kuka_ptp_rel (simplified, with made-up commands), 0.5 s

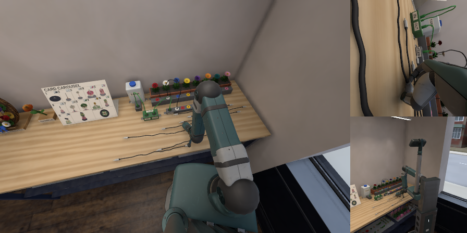R joints -21 68 122 -62 -42, 494 156 -1, 47 -25 -85, 59 81 8, 2, tips 18 34 105, 18 59 108, 7 43 69. Torso joints 775. Base. Head 10 57. Camera 8 185 893, 53 9 -84, 17 -99 0

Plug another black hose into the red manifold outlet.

PTP_REL {A1 -1.16, A2 3.91, A3 -0.08, A4 -9.92, A5 -17.20}
GRIP(0.5)
